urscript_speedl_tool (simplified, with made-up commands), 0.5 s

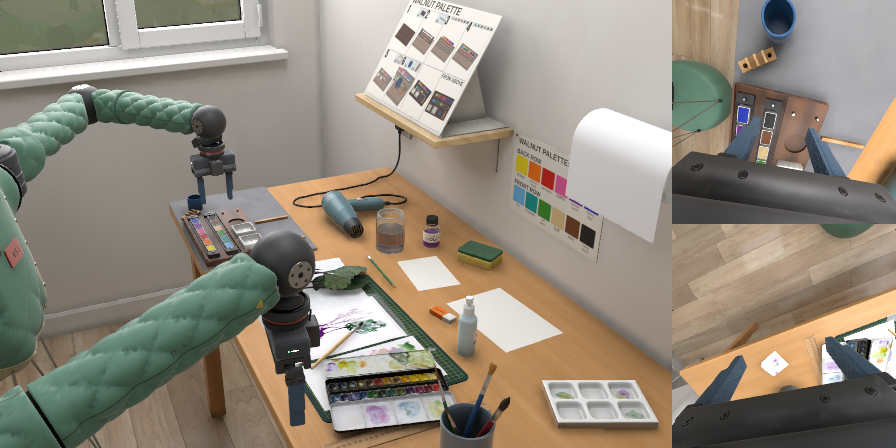R -80 666 847, 0 100 0, -24 0 97, 110. L -336 766 1803, 1 100 0, 92 0 39, 62. Base. Camera 857, -1 43 90, 100 2 0

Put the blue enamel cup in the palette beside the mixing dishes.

right: speedl(in_tool([0.001, 0.001, -0.001, 0.00, 0.00, 0.00]), a=5)
right: rq_move(0)
left: speedl(in_tool([0.206, -0.059, 0.001, 0.00, 0.00, 0.00]), a=5)
left: rq_move(111)
set_base([0.000, 0.000, 0.000])
